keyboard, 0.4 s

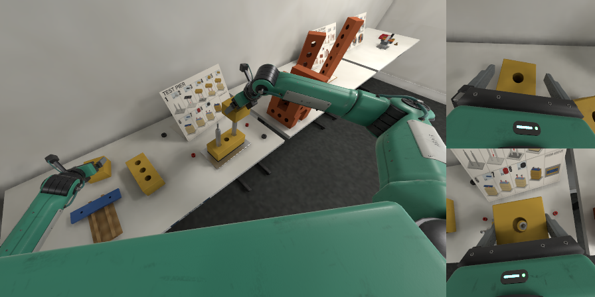R 57 422 548, -37 82 43, 75 0 66, 95. L -618 598 352, -35 56 75, 90 0 43, 110. Base. Camera 687, 0 80 60, 100 0 0

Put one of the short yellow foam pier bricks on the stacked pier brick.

R> f39 x1
